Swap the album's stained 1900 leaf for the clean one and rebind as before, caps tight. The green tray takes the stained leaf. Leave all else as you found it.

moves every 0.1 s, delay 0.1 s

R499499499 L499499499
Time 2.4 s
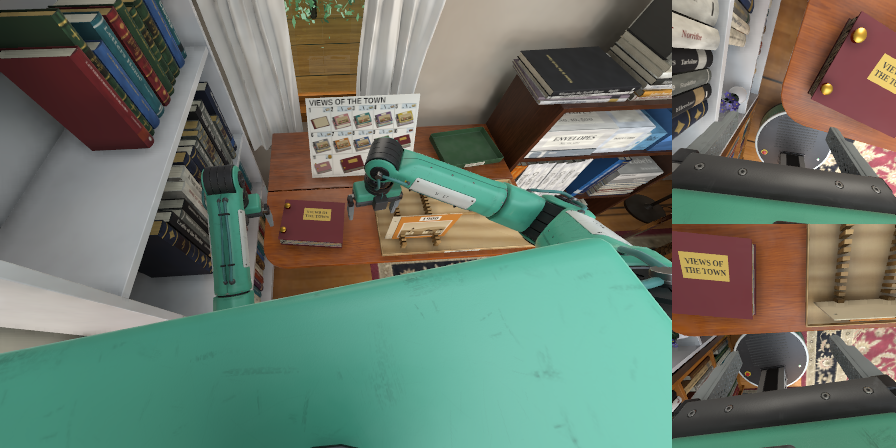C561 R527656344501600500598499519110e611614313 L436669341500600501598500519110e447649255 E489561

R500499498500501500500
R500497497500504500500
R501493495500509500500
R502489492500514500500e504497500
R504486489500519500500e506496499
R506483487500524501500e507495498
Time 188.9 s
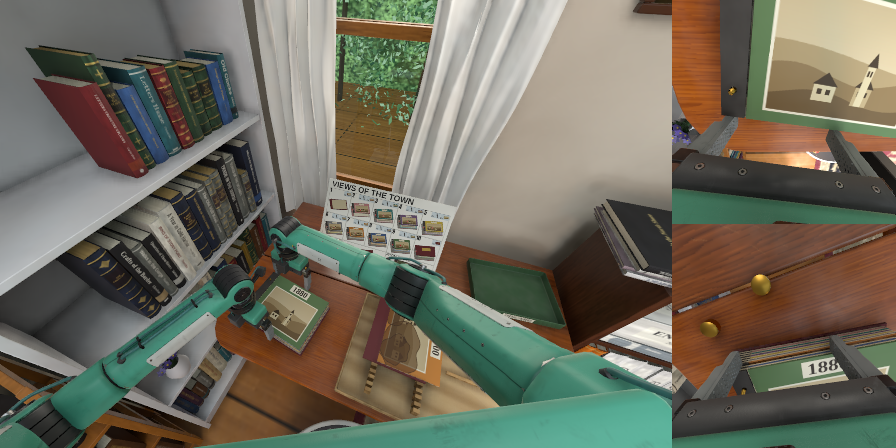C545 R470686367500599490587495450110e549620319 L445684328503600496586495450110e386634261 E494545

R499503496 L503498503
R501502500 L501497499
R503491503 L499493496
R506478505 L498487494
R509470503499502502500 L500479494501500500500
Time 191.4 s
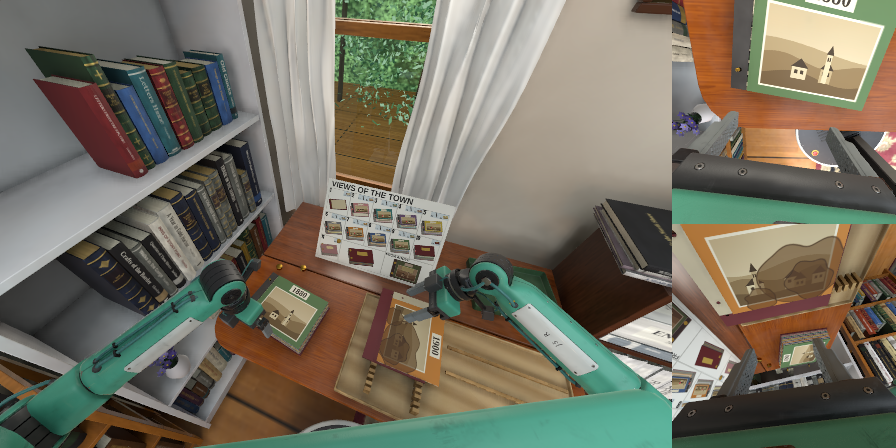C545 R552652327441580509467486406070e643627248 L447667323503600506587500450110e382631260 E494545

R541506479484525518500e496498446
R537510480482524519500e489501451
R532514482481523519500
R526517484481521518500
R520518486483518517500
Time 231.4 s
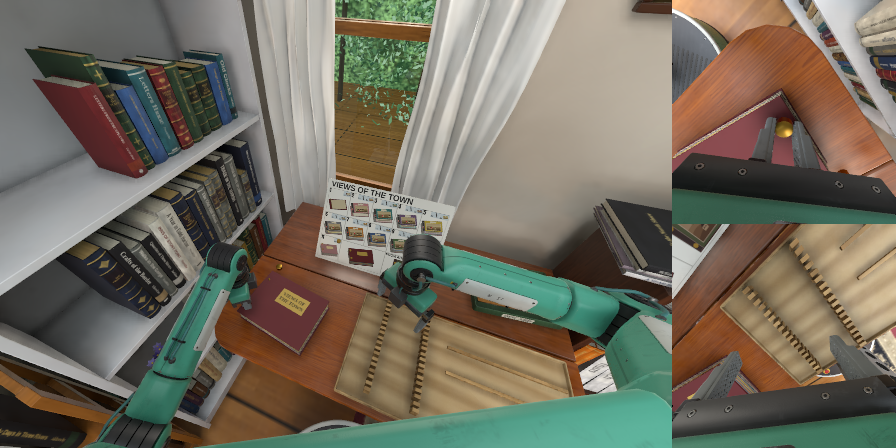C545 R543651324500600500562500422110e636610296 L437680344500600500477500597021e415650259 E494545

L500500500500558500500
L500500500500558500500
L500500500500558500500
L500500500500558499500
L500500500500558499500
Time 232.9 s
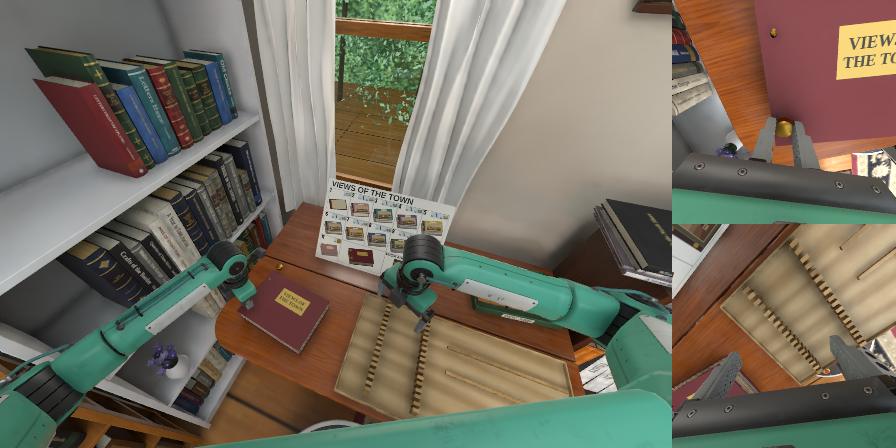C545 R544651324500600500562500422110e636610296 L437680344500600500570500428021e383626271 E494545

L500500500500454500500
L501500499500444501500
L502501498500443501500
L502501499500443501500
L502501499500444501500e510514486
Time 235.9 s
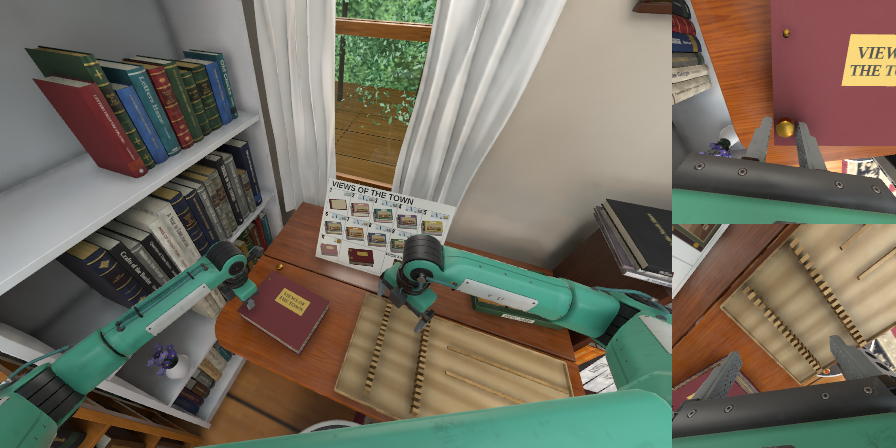C545 R544651324500600500562500422110e636610296 L437680344500600500577500436031e384627271 E494545

L502501498500444500500
L501501499500443501500
L502501499500443501500
L502500499500443500500
L502501499500443500500
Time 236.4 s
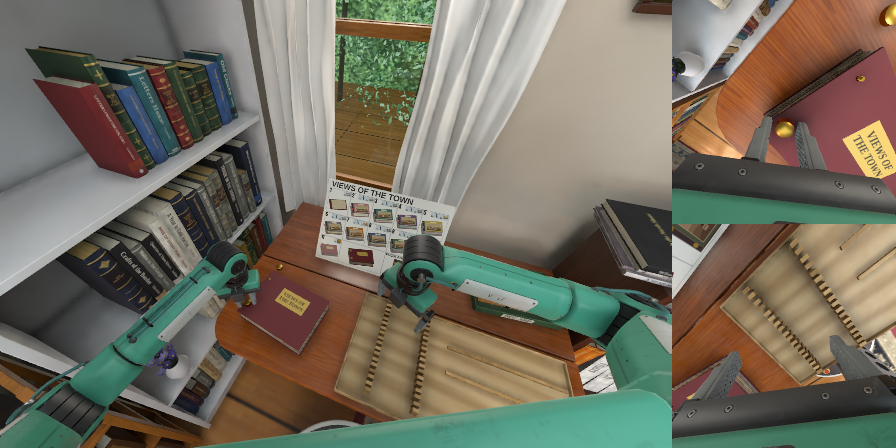C545 R544651324500600500562500422110e636610296 L437680344500600500597500524031e392636266 E494545

L502501499500444501500
L502501499500443501500
L501501500500443501500
L501501500500444501500e523514489
L502501499500444501500
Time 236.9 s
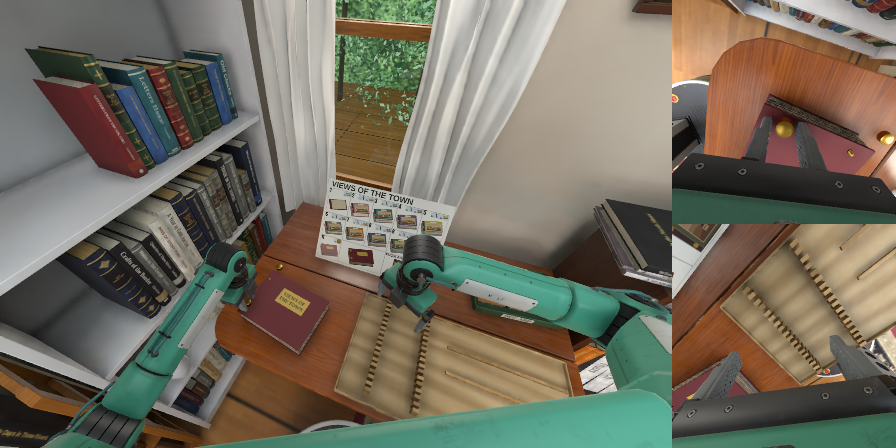C545 R544651324500600500562500422110e636610296 L437680344500600500516500599031e407647260 E494545

L502500499500451501469
L502500499500490501500
L501500499500532500500e468489501
L501501499500554500500
L501501499500558500500
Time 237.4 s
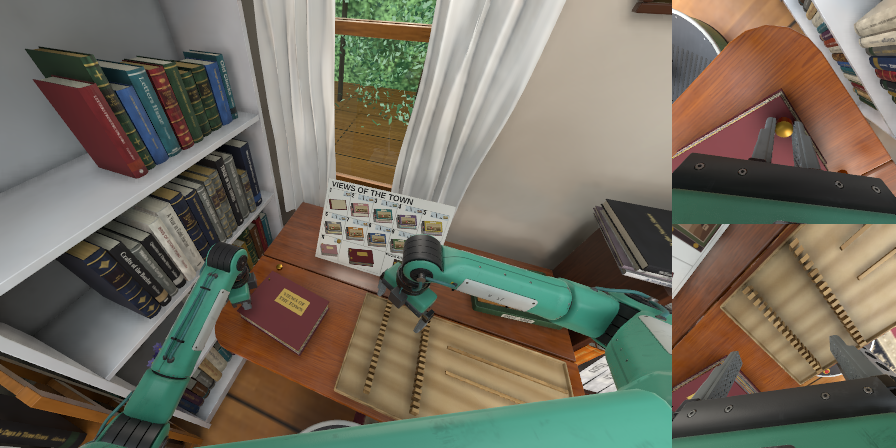C545 R544651324500600500562500422110e636610296 L437680344500600500477500597021e413649259 E494545

L501500499500558500500
L500500499500558500500
L500500500500557499500
L500500500500557499500
L500500500500558500500
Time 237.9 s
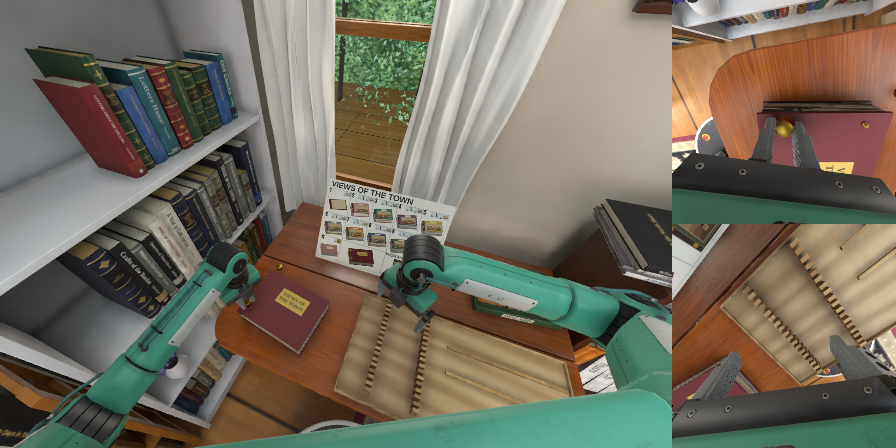C545 R544651324500600500562500422110e636610296 L437680344500600500573500568021e397640264 E494545

L500500500500558500500
L500500500500557500500
L500500500500556500500
L500500500500557500500
L500500500500550500510
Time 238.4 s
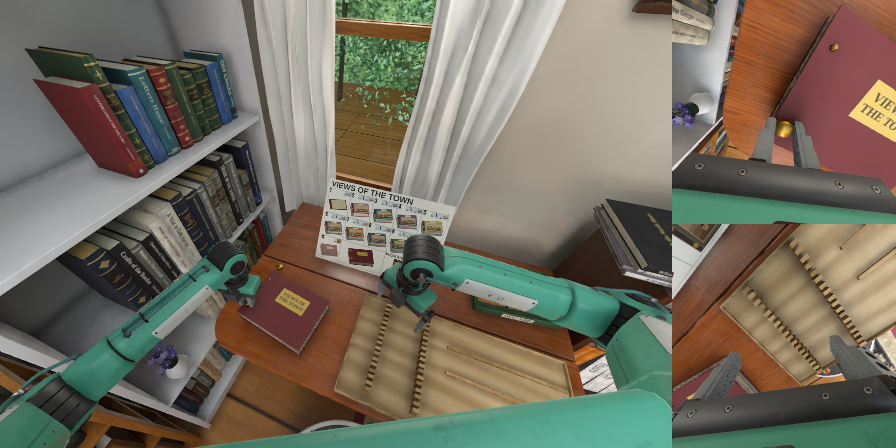C545 R544651324500600500562500422110e636610296 L437680344500600500596500471021e386630269 E494545

L500500500500511500500e487490497
L501500499500469500500
L502500499500447500500
L502501499500444500500
L501501499500444501500
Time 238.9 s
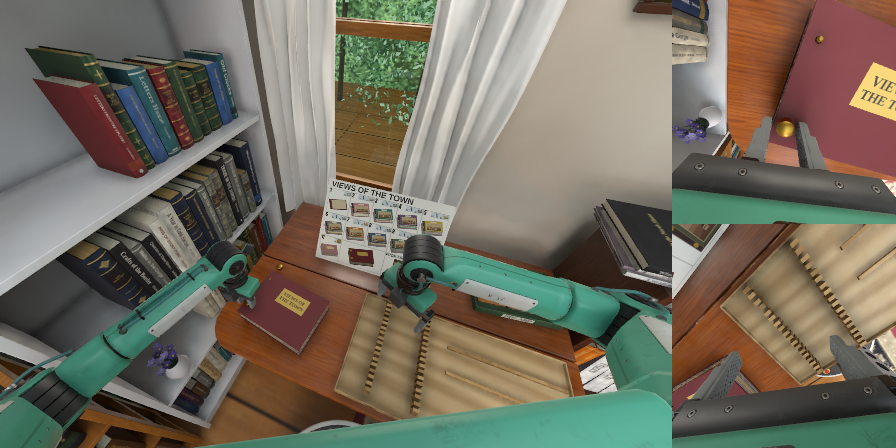C545 R544651324500600500562500422110e636610296 L437680344500600500596500474031e386630269 E494545

L502501499500443501500
L502501499500443501500
L502501499500444501500
L502501499500443501500
L502501499500443501500
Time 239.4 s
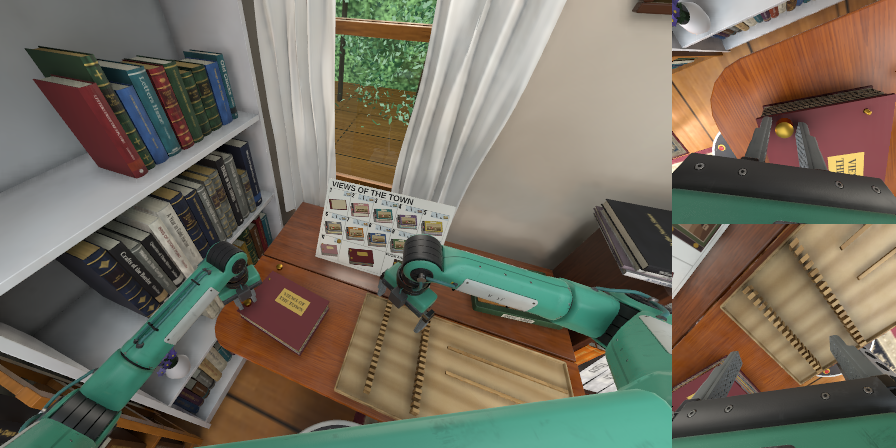C545 R544651324500600500562500422110e636610296 L437680344500600499572500570031e397640264 E494545

L502501499500443501500e520516487
L501500500501444501500
L501500500501444501500
L502501499500448501500
L502501498500467501500
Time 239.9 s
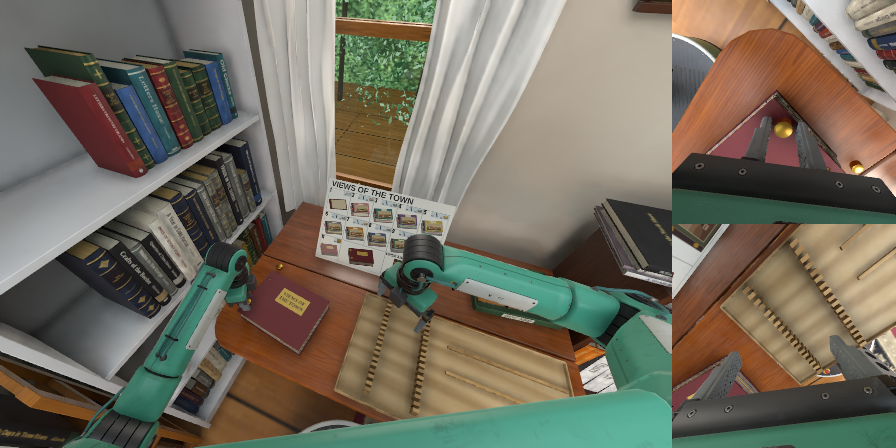C545 R544651324500600500562500422110e636610296 L437679344500600500486500599031e413649259 E494545

L501501499500487501500
hold
L501500500
hold
hold
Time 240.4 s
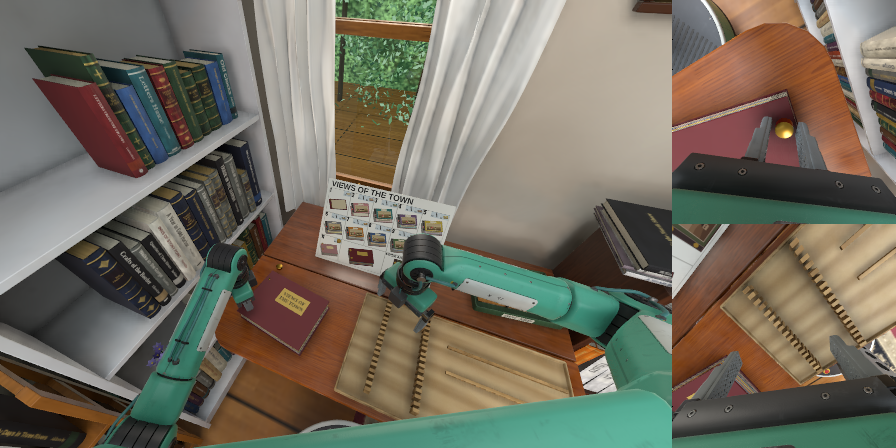C545 R544651324500600500562500422110e636610296 L437680344500600500448500585031e419652258 E494545

hold
L502500500
hold
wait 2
L501501499500523500469e474491499
L501501499500547499500
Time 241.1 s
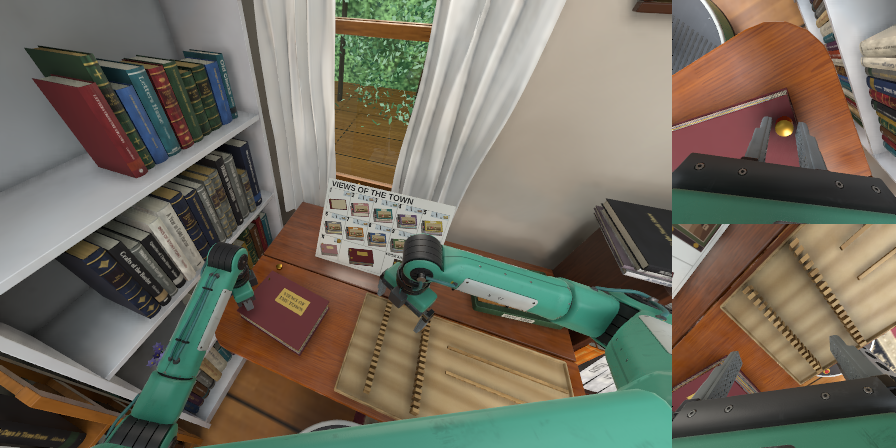C545 R544651324500600500562500422110e636610296 L437679344500600500448500585031e419652258 E494545

L500500499500556499500
L501500499500557499500
L500500500500557500500
L500500500500557500500e461477507
L500500500500557500500
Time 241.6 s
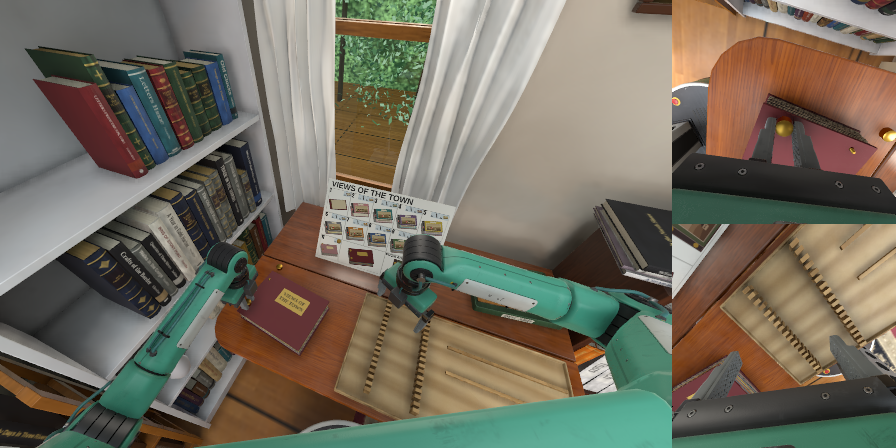C545 R544652324500600500562500422110e636610296 L437680344500600500539500592021e402644262 E494545

L500500501500557500500
L500500501500558500500
L500500501500557500500
L500500501500557499500
L501500501500557499500
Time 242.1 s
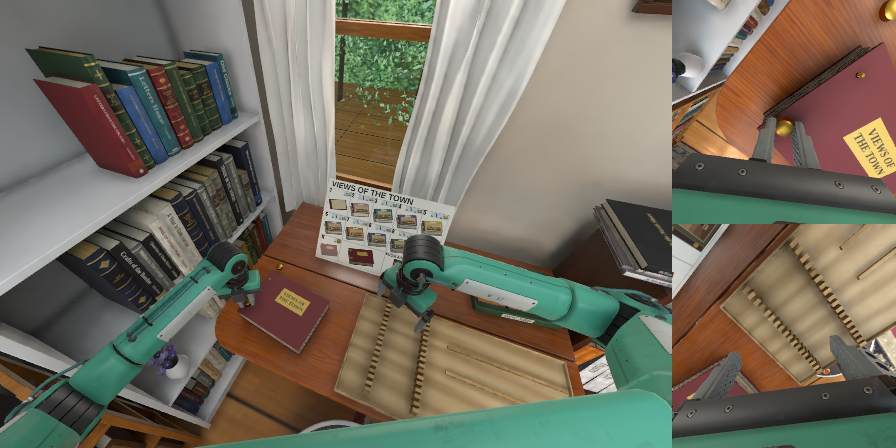C545 R544651324500600500562500422110e636610296 L437680344500600499599500512021e389633268 E494545

L501500501500557500500
L501500501501550500510
L501500501501511500500
L502500500500469500500
L503500499500447500500
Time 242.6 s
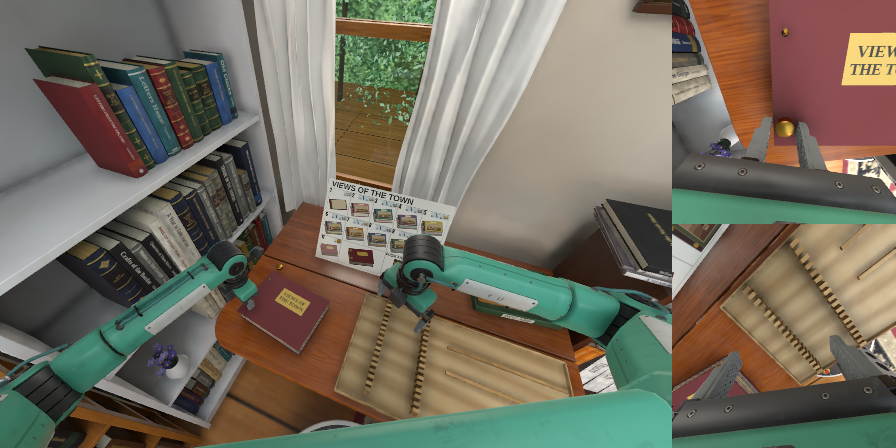C545 R544651324500600500562500422110e636610296 L437680344500600500579500439031e383626271 E494545

L502500499500443500500
L502501499500443501500
L502501499500444501500e509514486
L502501499500443501500
L501501499500443501500
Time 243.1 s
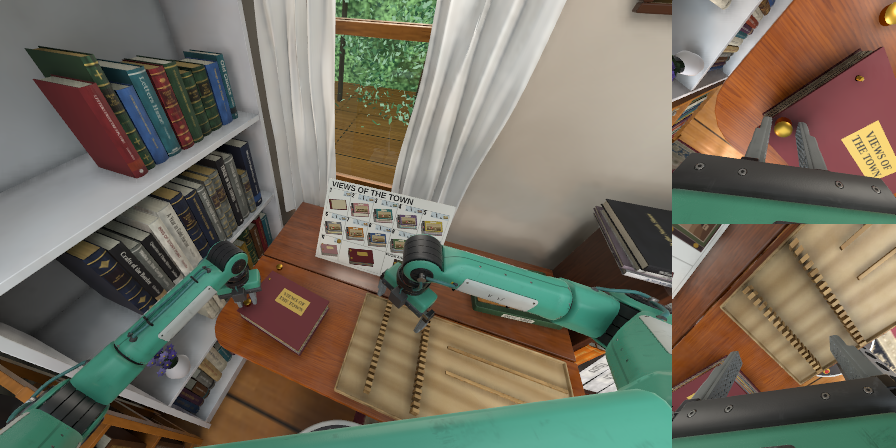C545 R544651324500600500562500422110e636610296 L437680344500600500594500535031e392636266 E494545

L502501499501443501500
L502501499501443501500
L502501499500444501500
L502501499500444501500e523515488
L502501500500443501500
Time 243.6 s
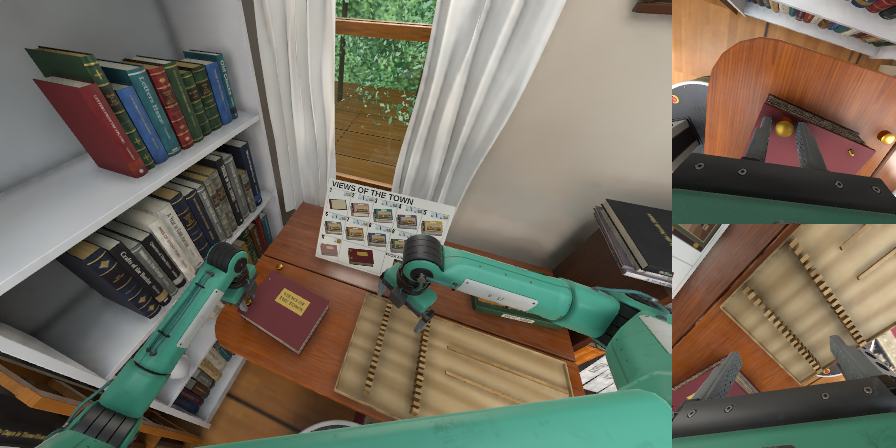C545 R544651324500600500562500422110e636610296 L437680344500600500517500599031e406646261 E494545

L501500500500451501469
L501501499500490500500
L501500499501532500500e469489500
L501500499501553500500
L501500499500558500500
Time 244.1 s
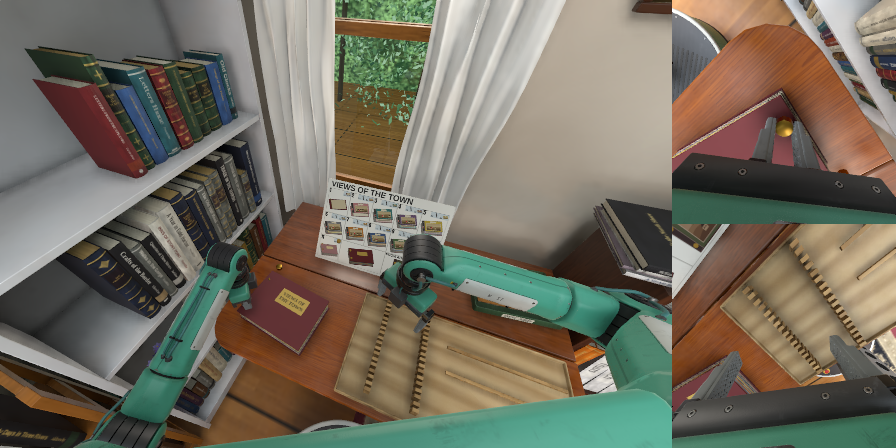C545 R543651324500600500562500422110e636610296 L437680344500600499468501595021e412649259 E494545

L500500500500558500500
L500500500500558500500
L500500500500559500500
L500500500500558500500e465475506
L500500501500558500500
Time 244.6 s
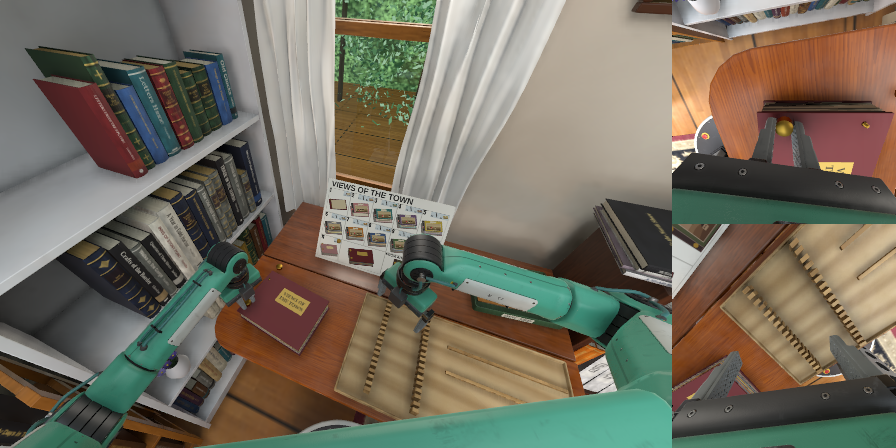C545 R544651324500600500562500422110e636610296 L437680344500600500573500569021e396640264 E494545

L500500501500558499500
L500500501500558499500
L501500501500558500500
L501500501500558500500
L501500500500550499510
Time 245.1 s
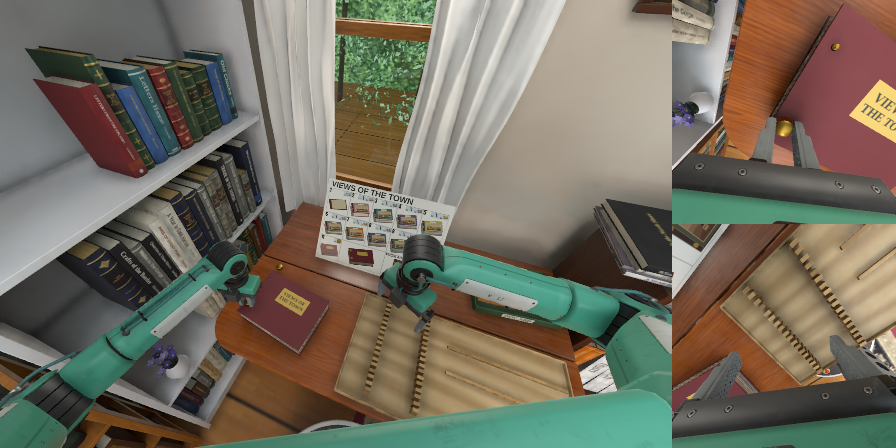C545 R544651324500600500562500422110e636610296 L437680344500600500596500471021e386629270 E494545

L501500500500512499500
L501500500500470500500
L502501498500448501500
L502501498500444501500
L502501499500443501500
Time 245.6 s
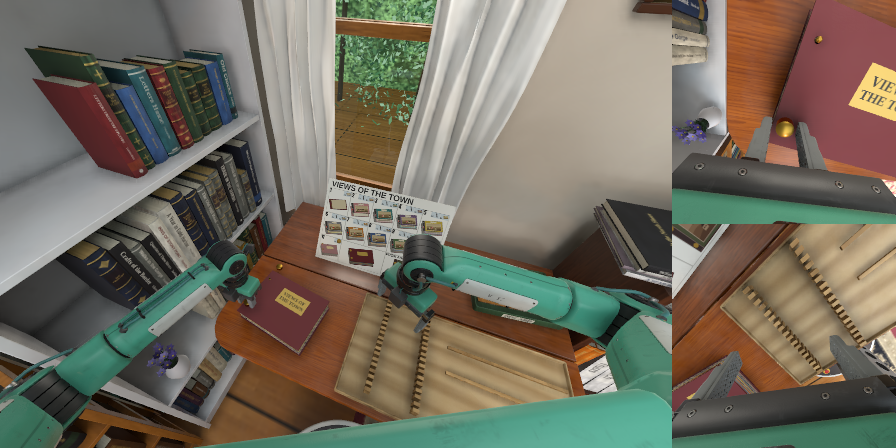C545 R544651324500600500562500422110e636610296 L437680344500600499596500473031e386629270 E494545

L502501499501443501500
L502501499501443501500e510515485
L501500499500444501500
L502500500500444500500
L502501499500443500500
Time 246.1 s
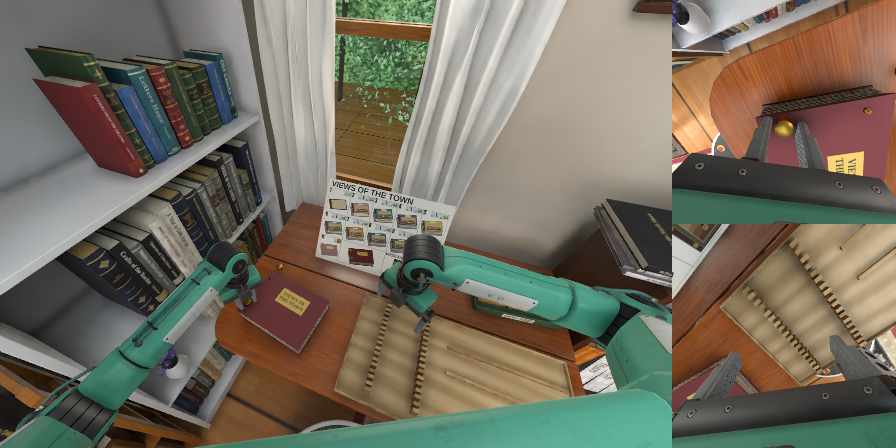C545 R544651324500600500562500422110e636610296 L437680344500600500572500570031e396639265 E494545

L502501499500443501500
L502501499500443501500
L501501500500444501500
L501501499500451501469e521511491
L501501499500489501500
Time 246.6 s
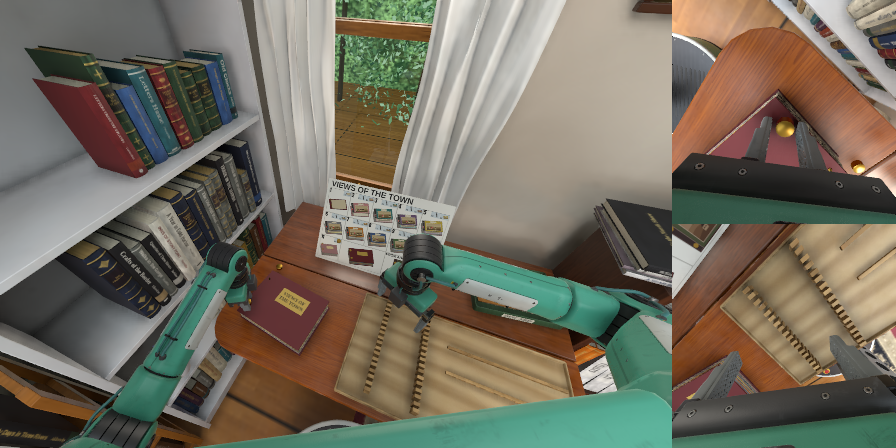C545 R544651324500600500562500422110e636610296 L437680344501600500476501597031e412649259 E494545

L501500499500532501500
L501500499500553500500
L501500500500558500500e457479505
L501500500500558500500
L501500500500558499500
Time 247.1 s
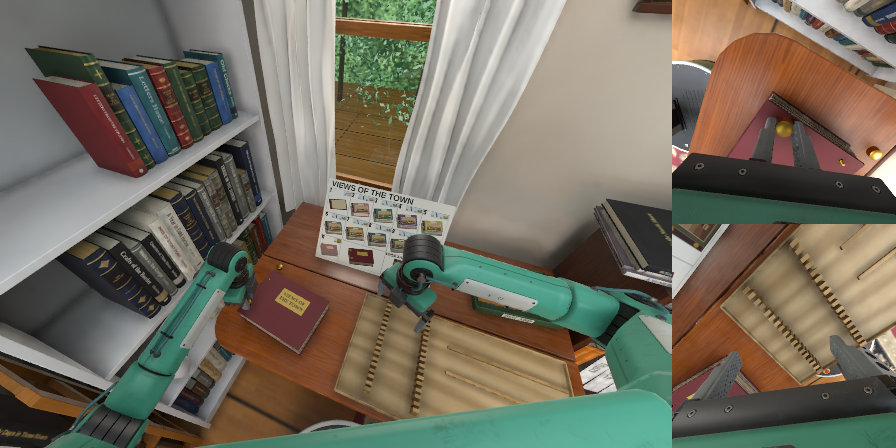C545 R544651324500600500562500422110e636610296 L437680344500600500519500598021e404645262 E494545

L501500500500558499500
L500500500500558500500
L500500500500557500500
L500500501500557499500
L500500501500558499500
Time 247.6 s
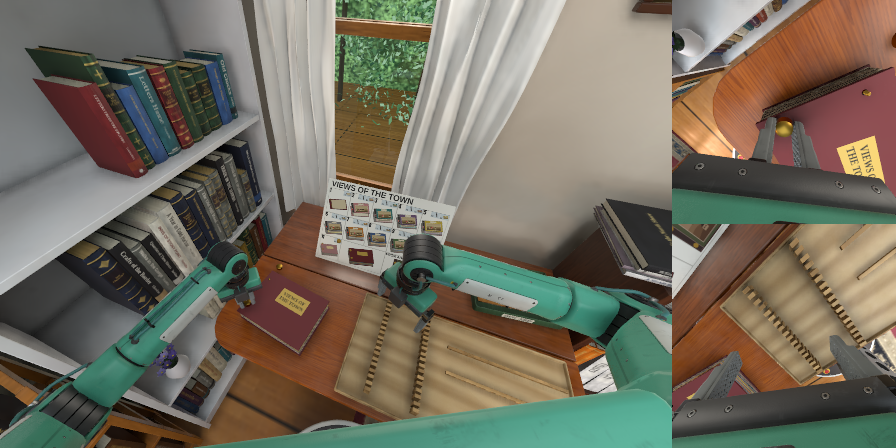C545 R544651324500600500562500422110e636610296 L437680344500600499594500533021e391635267 E494545

L501500501501558500500
L501500501501558500500
L501500500500554500500
L501500500500534500500
L501500500500513500500
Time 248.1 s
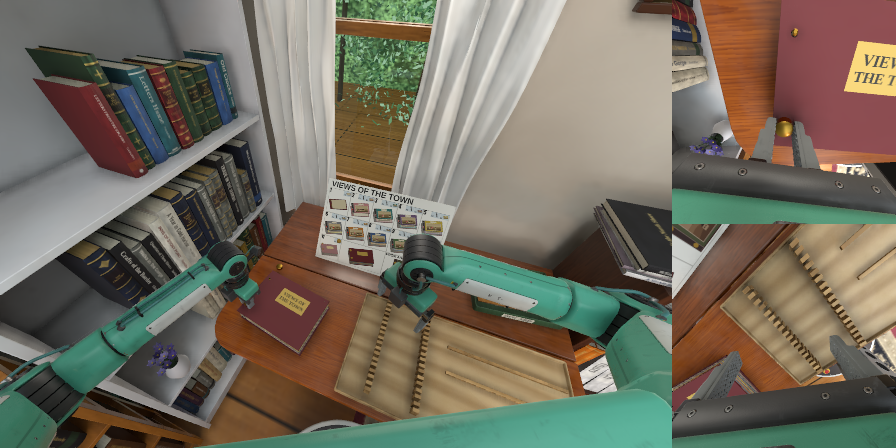C545 R544651324500600500562500422110e636610296 L437680344500600500582500443021e383626272 E494545

hold
hold
L501500500500477500510
L501500500500454500500e500508488
L502500499500444500500
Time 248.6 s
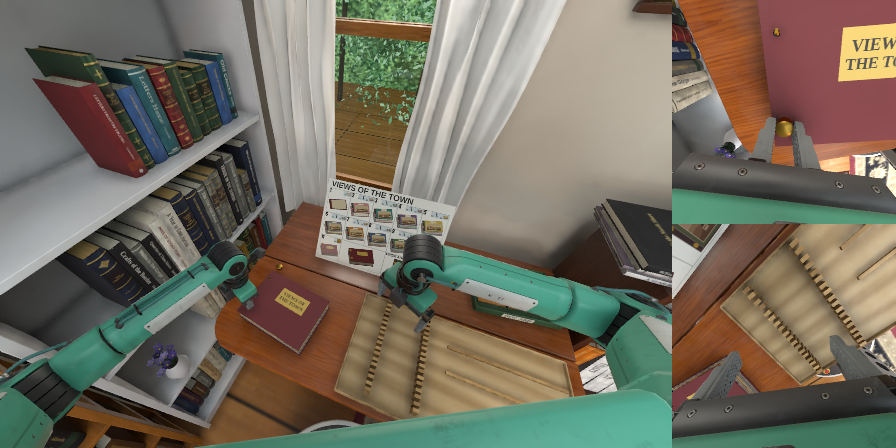C545 R544651324500600500562500422110e636610296 L437680344500600500577500437030e383625272 E494545

L502500499500443500500
L502501498500443501500
L502501498500443501500
L502501499500444501500
L502501500500443501500
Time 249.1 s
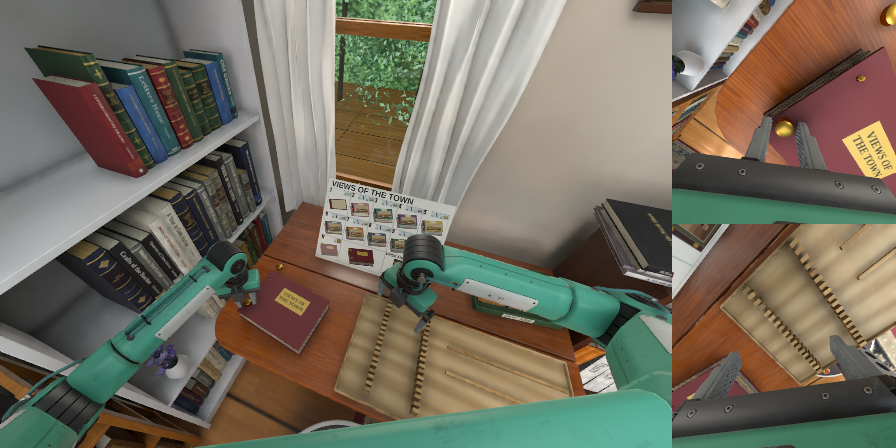C545 R544651324500600500562500422110e636610296 L437679344500600500594500535031e391634267 E494545

L502501500500444501500
L502501499500444501500
L502501499501444501500
L502501499501444501500e521514486
L502501499500443501500
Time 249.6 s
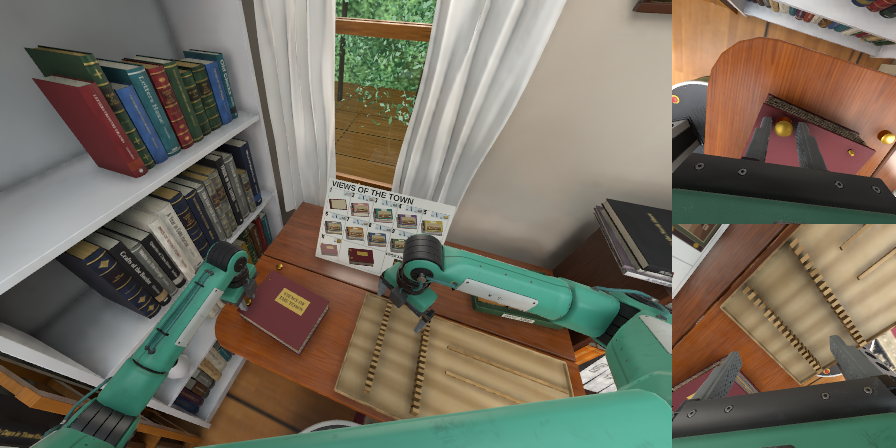C545 R544651324500600500562500422110e636610296 L437680344500600499527501596031e405645261 E494545

L501501499500451501469
L501501499500490501500
L501500500500532500500
L501500499500553500500e457481505
L501500500500558500500
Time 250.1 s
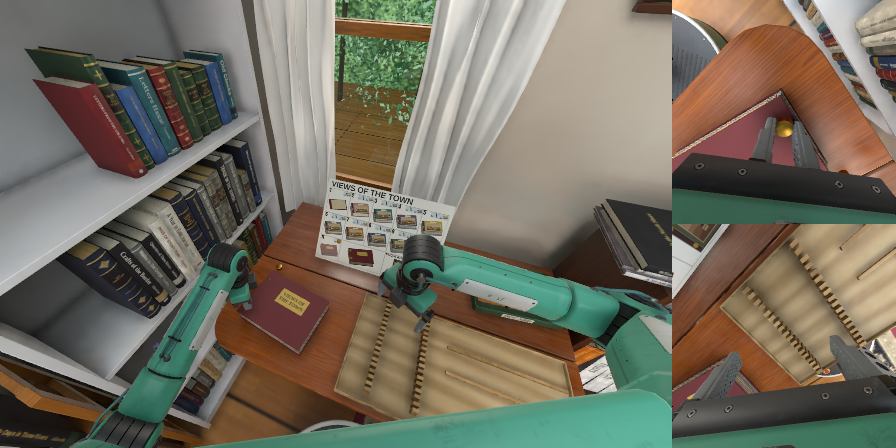C545 R544651324500600500562500422110e636610296 L437680344500600499477501597021e411649260 E494545

L500500500500558500500
L500500500500557499500
L500500500500557499500
L500500501500557500500
L500500501500557500500
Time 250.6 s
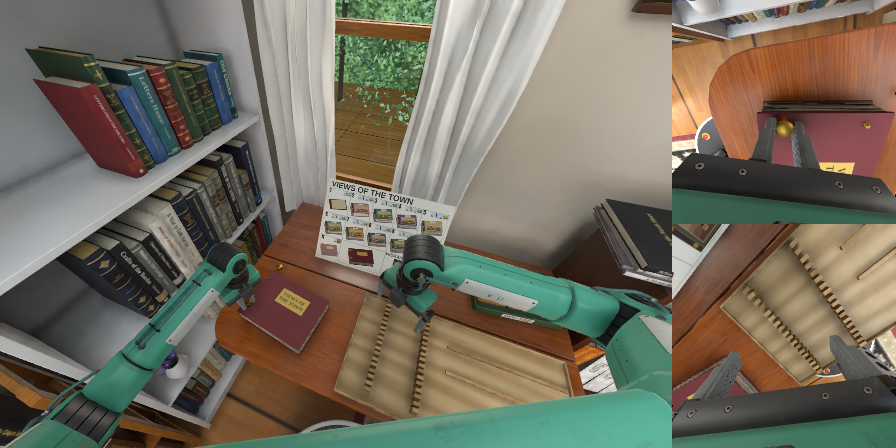C545 R544651324500600500562500422110e636610296 L437680344500600499573500568021e395639265 E494545

L500500501500557500500
L500500501500558499500
L501499501500558499500
L501499501500558499500
L501499501500550500510
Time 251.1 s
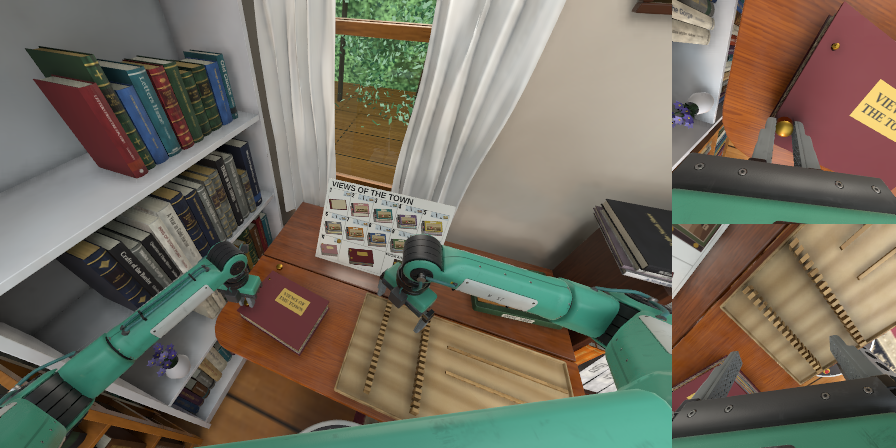C545 R544651324500600500562500422110e636610296 L437680344500600499596500471021e385629270 E494545

L501499500501511500500
L501500499501469500500e496504489
L502501498500448500500
L502500499500444500500
L502501499500443500500
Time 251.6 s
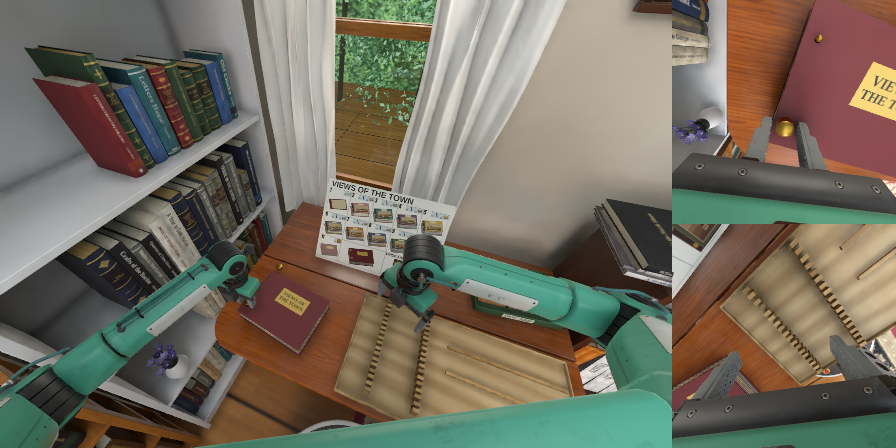C545 R544651324500600500562500422110e636610296 L437680344500600500596500473031e385628270 E494545

L502501499500442501500
L502501499500443501500
L502501499500444501500
L502501499500444501500
L502501499500444501500
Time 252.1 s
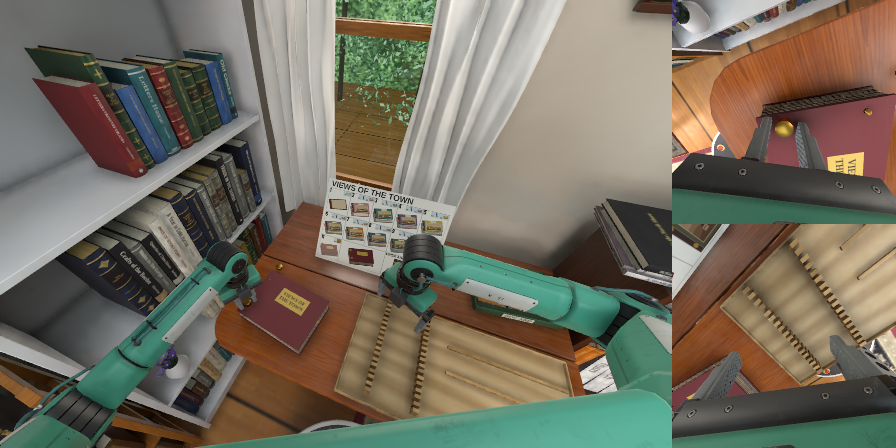C545 R544651324500600500562500422110e636610296 L437680344500600500571500570031e395639265 E494545

L502501499500444501500e519515486
L502501500501443501500
L501501500501443501500
L501501499500451501469
L502500499500490500500e496500496
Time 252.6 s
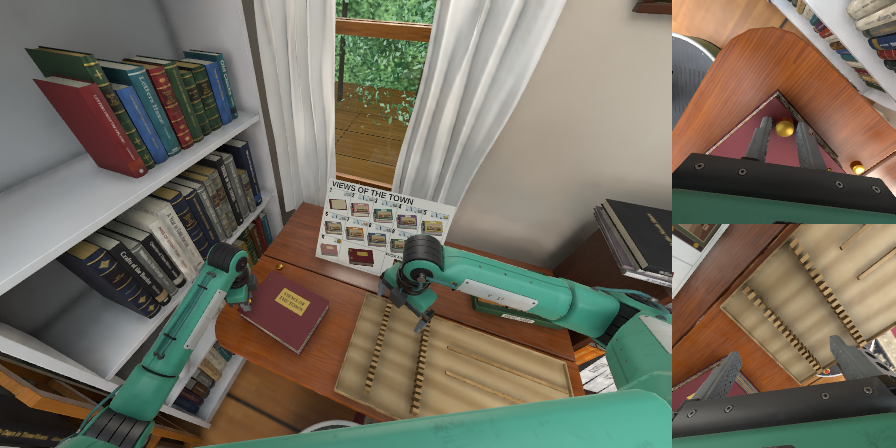C545 R544651324500600500562500422110e636610296 L437680344500600500485500599031e411648260 E494545

L501500499500532500500
L501500499500554500500
L501500499500558500500
L501500500500558500500
L501500500500558500500
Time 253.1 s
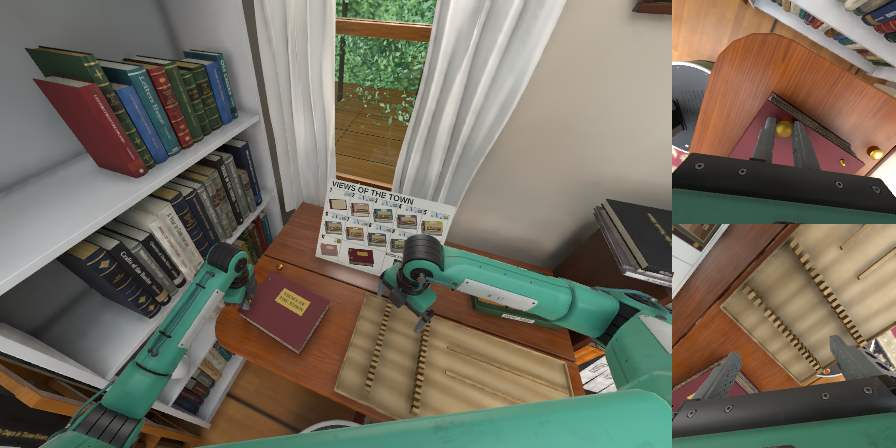C545 R544651324500600500562500422110e636610296 L437680344500600500519500598021e403644262 E494545

L501500500500557500500e464475506
L501500500500557499500
L500500500500558499500
L500500501500557500500
L500500501500557500500
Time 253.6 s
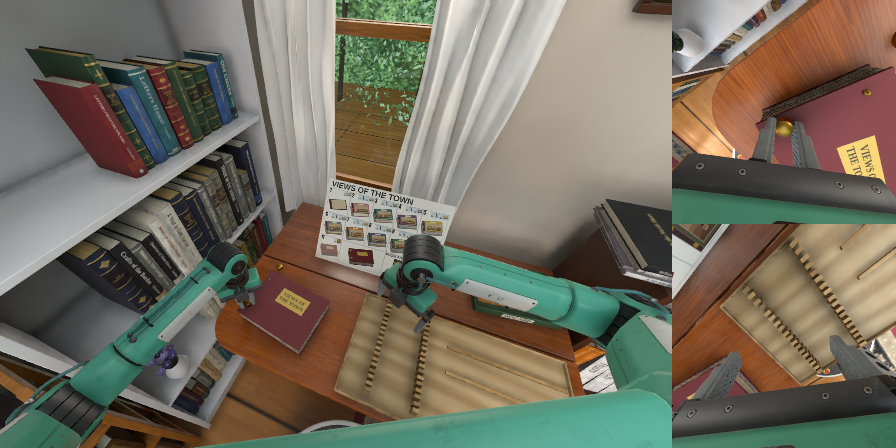C545 R544651324500600500562500422110e636610296 L437680344500600499595500532021e390634267 E494545

L501500500500555500500
R502500499 L501500499500486500500
L501500499500464501500
R502501499
hold
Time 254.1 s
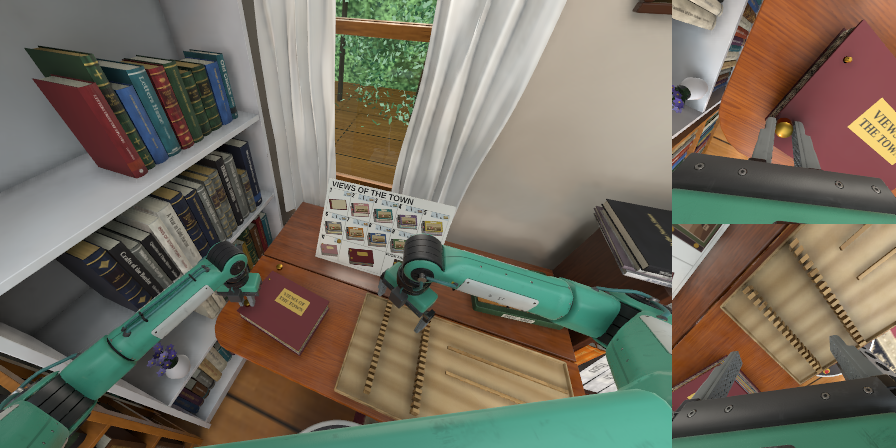C545 R544651324500600500562500422110e636610296 L437680344500600500600500502021e387631269 E494545

L501500499
L501500499500505500500
L501500499500520500500
L501500499500535500500
L501500499500542500500
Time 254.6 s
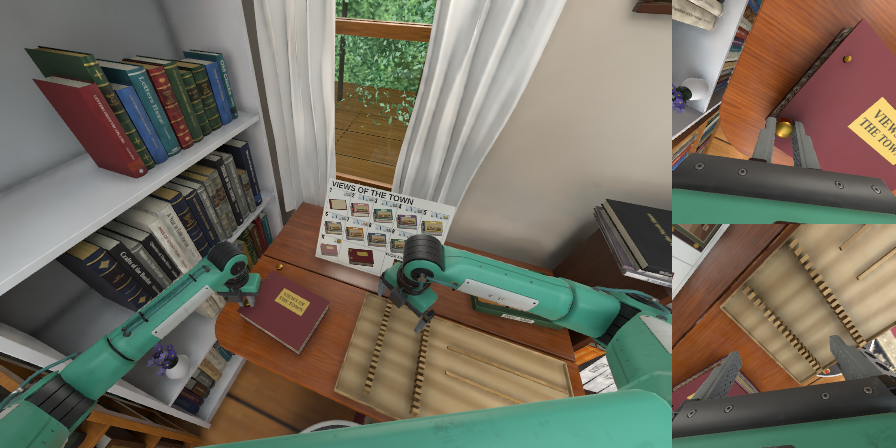C545 R544651324500600500562500422110e636610296 L437680344500600500600500492021e386630269 E494545

L501500499500538500500
L501500499500522500500
L501500500500508500500
hold
hold
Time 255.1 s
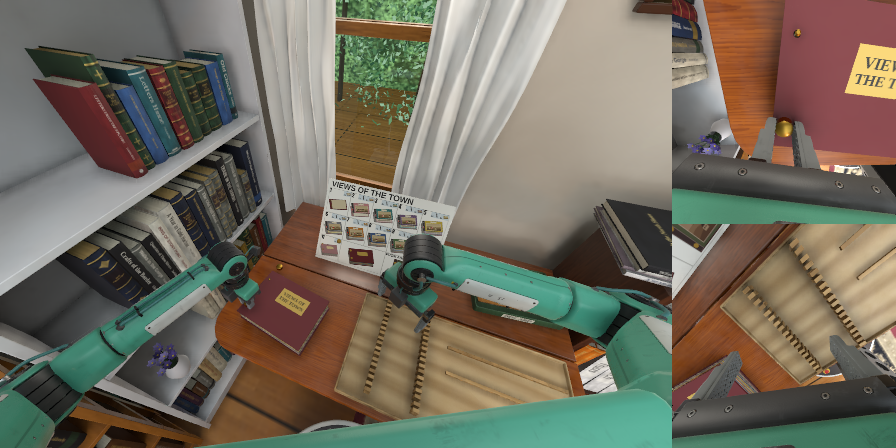C545 R544651324500600500562500422110e636610296 L437680344500600500584500445021e383626271 E494545

L501500500500477500510
L501500499500455500500
L501500499500446501500
L502501499500445501500
L502501499500445501500
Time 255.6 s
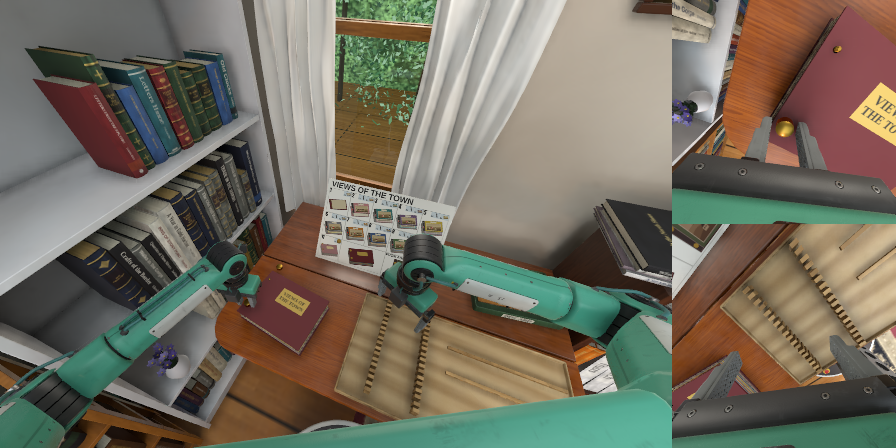C545 R544651324500600500562500422110e636610296 L437680344500600500600500494031e387630269 E494545

L502501499500449501500
L502501499500467500500
hold
hold
L501501499500500501500
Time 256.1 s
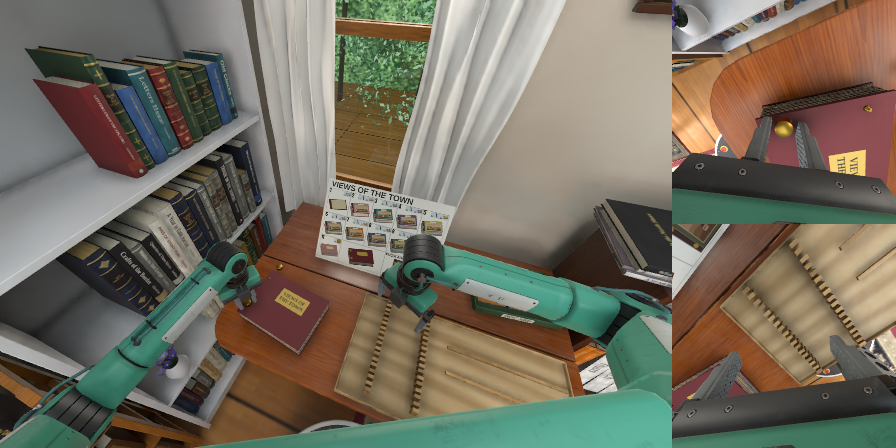C545 R544651324500600500562500422110e636610296 L437680344500600499580500560031e394637265 E494545

hold
hold
L501500499500500500469
hold
hold
